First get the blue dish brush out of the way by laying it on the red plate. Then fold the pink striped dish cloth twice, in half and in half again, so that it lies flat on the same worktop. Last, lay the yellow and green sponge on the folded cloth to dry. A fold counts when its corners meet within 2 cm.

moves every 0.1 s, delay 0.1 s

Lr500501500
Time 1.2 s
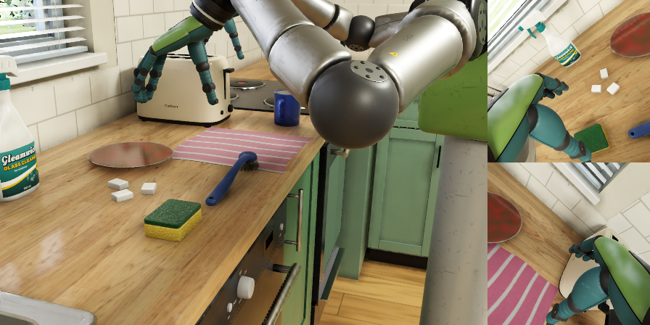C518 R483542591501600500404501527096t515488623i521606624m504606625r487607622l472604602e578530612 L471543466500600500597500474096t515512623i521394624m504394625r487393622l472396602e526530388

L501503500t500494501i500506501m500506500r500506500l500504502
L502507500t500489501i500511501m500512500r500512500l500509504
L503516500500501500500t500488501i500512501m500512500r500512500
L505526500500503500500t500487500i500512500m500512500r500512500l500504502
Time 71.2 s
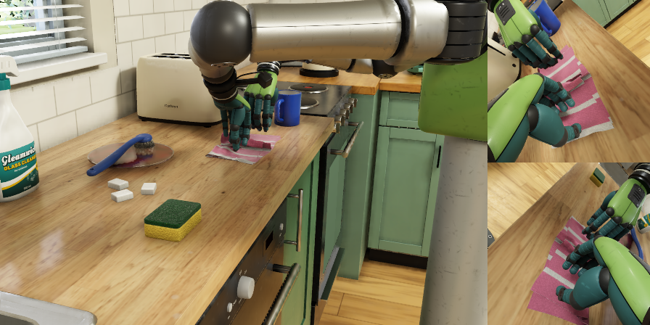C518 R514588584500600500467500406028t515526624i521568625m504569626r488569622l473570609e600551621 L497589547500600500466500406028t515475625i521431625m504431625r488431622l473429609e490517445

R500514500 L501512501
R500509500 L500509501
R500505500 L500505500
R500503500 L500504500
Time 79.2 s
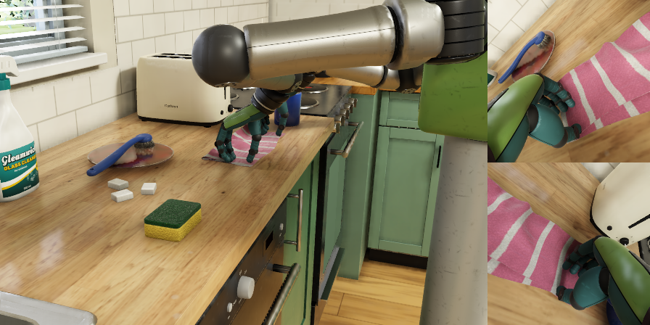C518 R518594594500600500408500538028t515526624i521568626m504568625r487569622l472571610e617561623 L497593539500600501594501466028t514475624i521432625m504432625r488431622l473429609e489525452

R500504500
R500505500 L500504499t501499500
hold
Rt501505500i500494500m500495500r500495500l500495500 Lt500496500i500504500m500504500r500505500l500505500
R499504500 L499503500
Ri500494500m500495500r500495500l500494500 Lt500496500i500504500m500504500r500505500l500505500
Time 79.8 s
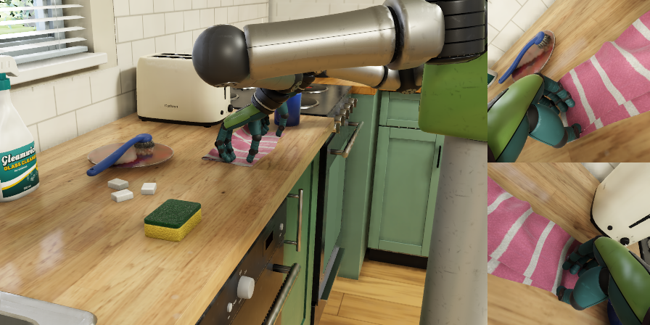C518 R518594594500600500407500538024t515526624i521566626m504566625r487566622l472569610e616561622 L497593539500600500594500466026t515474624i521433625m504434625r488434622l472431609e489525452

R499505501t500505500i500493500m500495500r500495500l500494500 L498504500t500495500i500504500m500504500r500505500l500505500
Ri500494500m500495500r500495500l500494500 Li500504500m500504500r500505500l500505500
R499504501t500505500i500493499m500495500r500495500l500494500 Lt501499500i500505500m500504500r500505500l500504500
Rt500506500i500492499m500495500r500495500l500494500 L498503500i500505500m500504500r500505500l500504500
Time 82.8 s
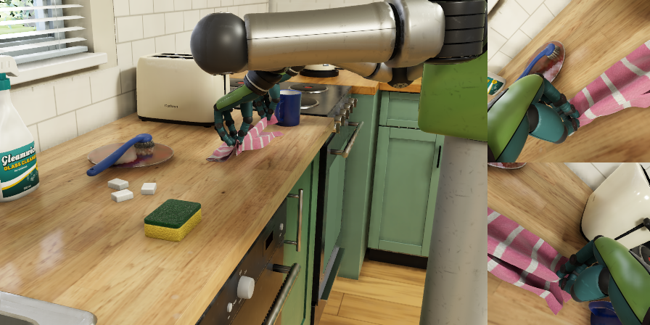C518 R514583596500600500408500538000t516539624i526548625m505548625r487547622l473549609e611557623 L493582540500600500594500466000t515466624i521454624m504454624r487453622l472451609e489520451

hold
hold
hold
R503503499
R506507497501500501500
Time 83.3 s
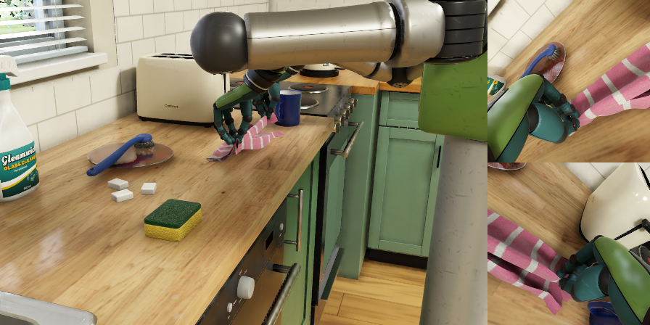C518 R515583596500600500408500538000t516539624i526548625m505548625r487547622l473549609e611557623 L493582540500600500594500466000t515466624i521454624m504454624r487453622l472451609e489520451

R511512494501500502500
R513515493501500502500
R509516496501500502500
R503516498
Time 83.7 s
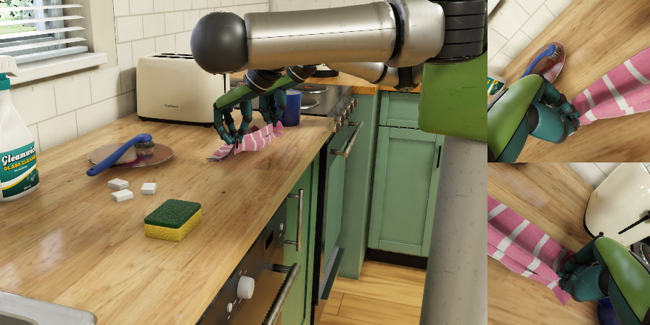C518 R519589594497600502408497538000t516539624i526548625m505548625r487547622l473549609e617560623 L493582540500600500594500466000t515466624i521454624m504454624r487453622l472451609e489520451

R499514500
R498510501
R498506501
hold
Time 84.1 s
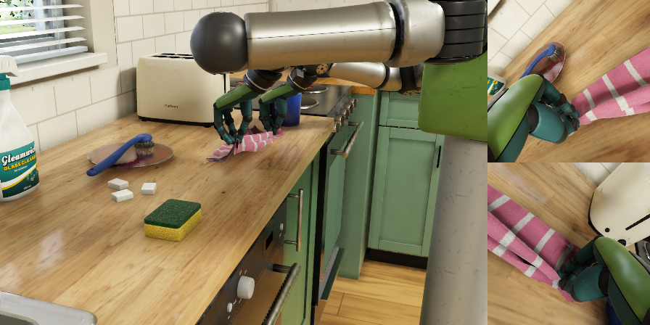C518 R518593594497600502408497538000t516539624i526548625m505548625r487547622l473549609e617562622 L493582541500600500594500466000t515466624i521454624m504454624r487453622l472451609e489520451

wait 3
R501500500t501518493i494491496m500497498r500502500l499502501
R502500500t500504498i496502500m499508500r499511501l498511502
R502501500t500489500i497518501m499516500r498524502l498517501
Rt500482501i499521500m500518500r500518500l500518500
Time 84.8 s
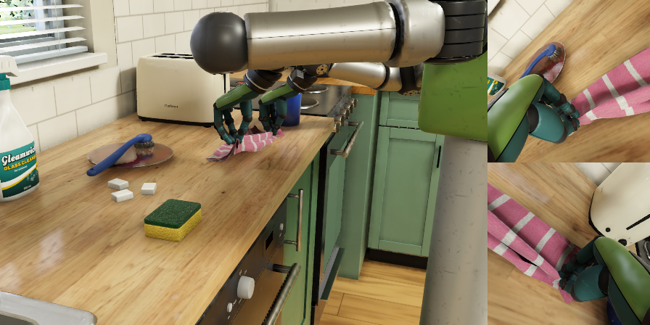C518 R519593593497600502408497538000t514539623i522551626m504552625r487553622l471555610e618562622 L493582541500600500594500466000t515466624i521454624m504454624r487453622l472451609e489520451

Rt500481501i499520500m500515500r502510499
R498499500t500490500i499511499m500510500r502506498l501508499
Rt500497500i499503500l501506499
R497500501
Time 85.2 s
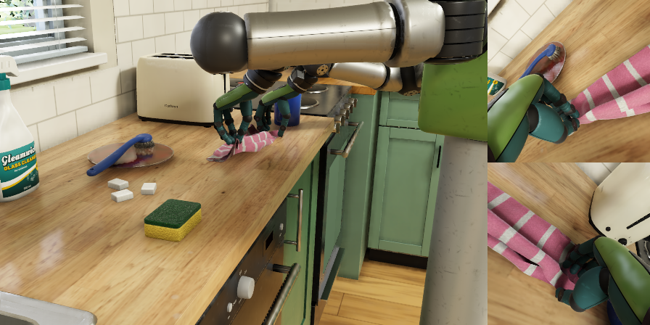C518 R518593594497600502408497538035t515521624i521572625m504571625r488570622l472571610e617562622 L493582540500600500594500466000t515466624i521454624m504454624r487453622l472451609e489520451

R497500501
R497500501
R497501501
R497502501
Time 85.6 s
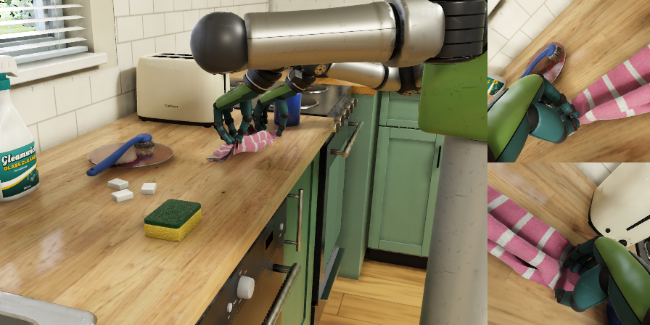C518 R517593594497600502408497538035t515521624i521572626m504572625r488572621l473575609e617562622 L493582540500600500594500466000t515466624i521454624m504454624r487453622l472451609e489520451

R497503501
R498503501
R498503501
Rt500501500
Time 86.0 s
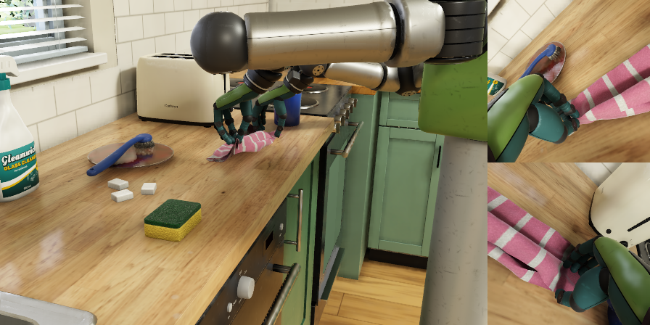C518 R516594594497600502408497538036t515520624i521571626m504572625r488572621l473575609e616562621 L493582540500600500594500466000t515466624i521454624m504454624r487453622l472451609e489520451

Rt501502500
Rt501503500i501501500
Rt501504500
hold
Rt501505499
R500503501499501500500
R500504501499501499500i500501499
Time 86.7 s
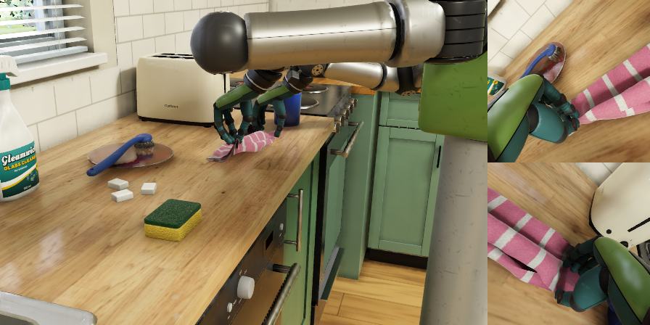C518 R516594595498600501408497538034t515523624i522571625m504572625r488572621l473575609e616562621 L493582540500600500594500466000t515466624i521454624m504454624r487453622l472451609e489520451

R500504500499500499500
R500505500i499501500m500500501
R501505500t500504501i499498501m500496501r500496500l500495500
R502505500t500503501i500498501
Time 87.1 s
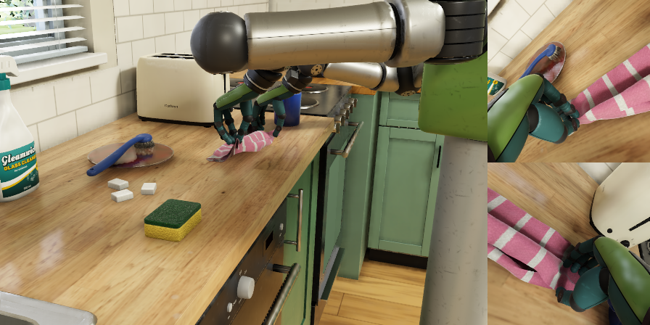C518 R516594595498600500408498538033t515523624i521571625m504571625r488572621l473575609e616562621 L493582540500600500594500466000t515466624i521454624m504454624r487453622l472451609e489520451

R503505499t500504500i500496500m500495500r500496500l500495500
R503506499t500505500i500495500m500495500r500496500l500495500
R503506499t500505500i500495500m500495500r500496500l500495500
R504506499i500495500m500495500r500496500l500495500
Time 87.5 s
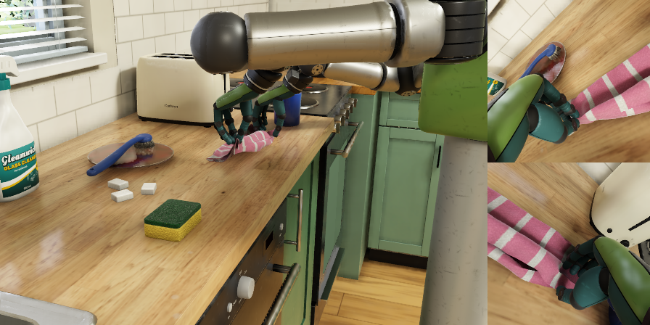C518 R516594594498600500408498538025t515526625i521567625m504566625r488567621l473567609e616562621 L493582540500600500594500466000t515466624i521454624m504454624r487453622l472451609e489520451

R504506499t500505500i500495500m500495500r499496500l500495500
R504506500t500505500i500495500m500495500r499496500l500495500
R504506500t500505500i500495500m500495500r500496500l500495500
R503506499t500506500i500494500m500495500r500495500l500495500
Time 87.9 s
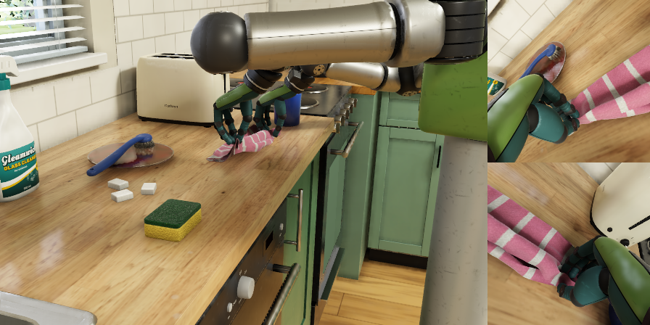C518 R518594594498600500408498538014t515531625i521562626m504560625r487561621l473561609e617563622 L493582540500600500594500466000t515466624i521454624m504454624r487453622l472451609e489520451

R503506499t500506500i500494500m500495500r500495500l500495500
R504506499t500506500i500494500m500495500r500495500l500495500
Rt500507499i500493499m500495500r500495500l500495500
R503506499t500508499i500493499m500495500r500495500l500495500
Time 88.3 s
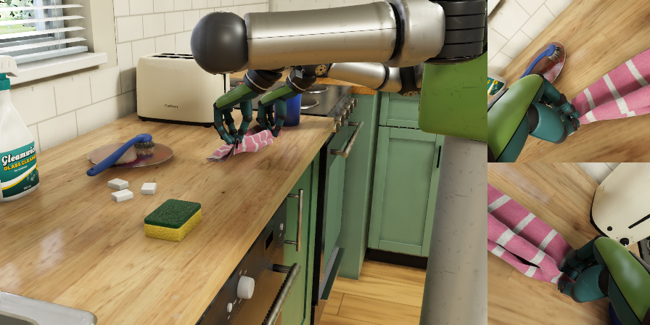C518 R518594593498600500408498538005t515536625i521556626m504554625r487555621l472555609e618563622 L493582540500600500594500466000t515466624i521454624m504454624r487453622l472451609e489520451

R504506499t500508499i500493499m500494500r500495500l500495500
Rt500503499i500493498m500499499r500495500
Rt500511496m500497498r500495500
Rt501520493i499490496m501495497
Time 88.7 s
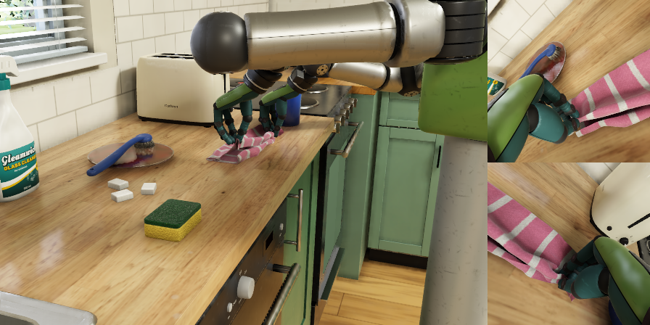C518 R519594593498600501408498538000t515537626i522552626m504552626r487549622l472549609e618563622 L493582540500600500594500466000t515466624i521454624m504454624r487453622l472451609e489520451

Rt502526490i498487494m501492497
hold
Ri498486495
hold
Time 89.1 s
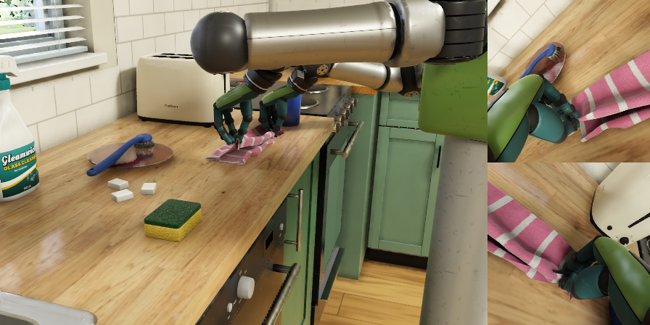C518 R519594593498600500408498538000t515539625i521553626m504552626r487547622l472549609e618563622 L493582540500600500594500466000t515466624i521454624m504454624r487453622l472451609e489520451

hold
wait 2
R501506500t502521492i499490496m500496498r500503500l499502500
R500506501t500507497i500502499m500506500r499512501l498508501
R499506501t500490499i500515501m500513500r499521501l499519501
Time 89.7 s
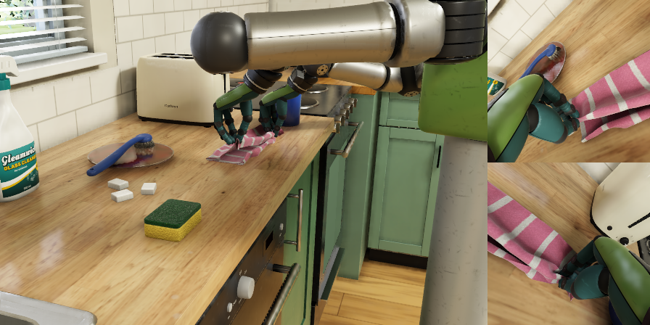C518 R519594593498600500408498538000t515538625i521552626m504552625r487550622l471552609e618563622 L493582540500600500594500466000t515466624i521454624m504454624r487453622l472451609e489520451

R497506502t500484499i500519500m500518500r499521500l500520500
R496505503t500482499i500522499m500518500r501514499
R496505502t500485499i500522498m500515500r501507499l501508499
R497504502t499489500i500516498m500511500
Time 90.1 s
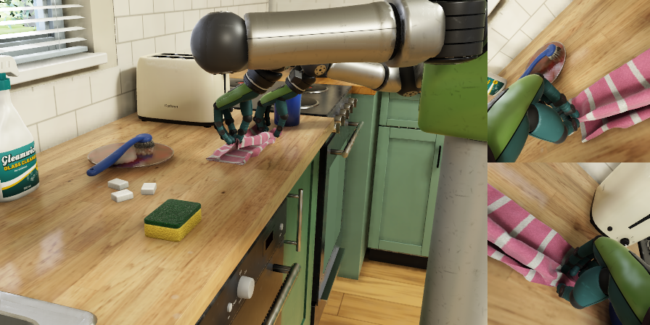C518 R517594594498600500408498538030t515524624i521568625m504570624r487571622l471571610e617563621 L493582540500600500594500466000t515466624i521454624m504454624r487453622l472451609e489520451

R497504502t500492500l501503500
R497504501t500499501i500506500m500505501l501500500
R498504501t500511499i500496501m500498500r500499500
R498504501t501521497i500489501m500495500
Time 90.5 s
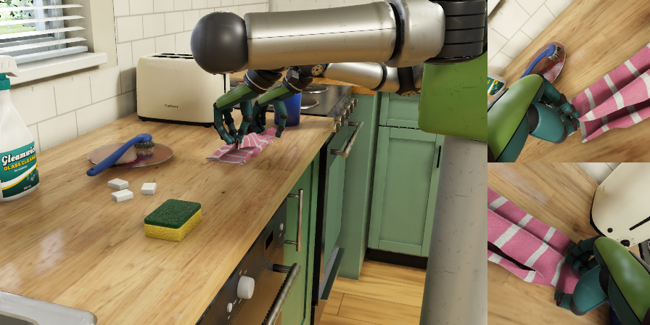C518 R516594594498600500408498538047t515517624i521581623m504577624r487572621l473574609e616563621 L493582540500600500594500466000t515466624i521454624m504454624r487453622l472451609e489520451

R498504502t502524495i500487500m500493499
R498504501m500495500
Rt501508498i500494499m500496500r500498500l500498500
R500503500t499499502i500497500m500498501r500497500l500497500
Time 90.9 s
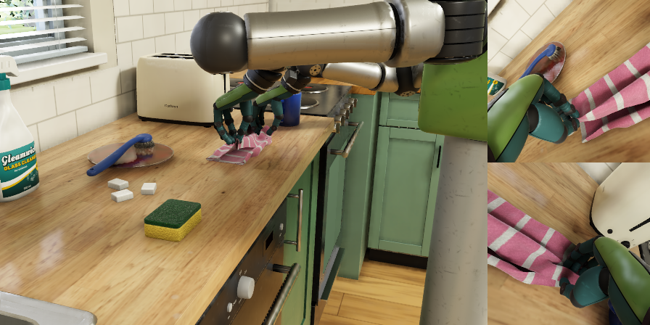C518 R515594595498600500408498538014t517541619i521569624m504570623r487571621l473573609e615563621 L493582540500600500594500466000t515466624i521454624m504454624r487453622l472451609e489520451

Rt499495503i500500501r500497500l500497500
Rt499493503r500496500l500497500
Rt499494502l500497500
Ri500502501r500497500l500497500
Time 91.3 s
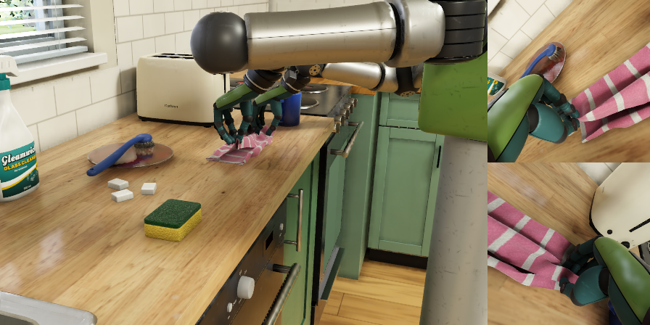C518 R515594595498600501408498538016t516537622i521568624m504569624r487567621l473570609e615563621 L493582540500600500594500466000t515466624i521454624m504454624r487453622l472451609e489520451

Rt499495502m500500501
hold
R500504500t500500501i500499500m500498501l500499500
R499504501t501507498i500495499m500496500r500499500
R498504501t501514495i500491498m500494499l500498500
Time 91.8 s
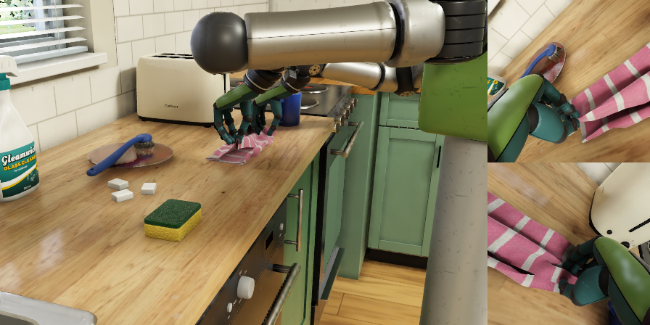C518 R515594595498600500408498538017t516535623i521568625m504567625r487565621l473567609e615562621 L493582540500600500594500466000t515466624i521454624m504454624r487453622l472451609e489520451

R497504501t501514495i500492498r500498500
R497503501m500496500r500498500l500498500
R496503501i500496499m500498500r500497500l500498500
R496503502t500505499m500498500l500498500
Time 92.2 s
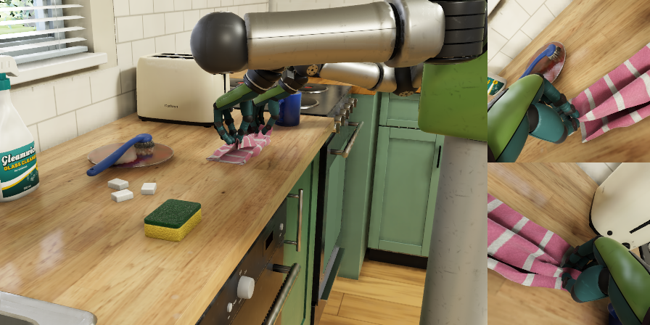C518 R513594596498600500408498538000t516547619i521561623m504561623r487563621l473565609e614562621 L493582540500600500594500466000t515466624i521454624m504454624r487453622l472451609e489520451

R496502502i500496499r500498500l500498500
R496502502t501506498i500495499m500499500l500498500
R496502502t501507497r500498500
Rm500498500l500498500
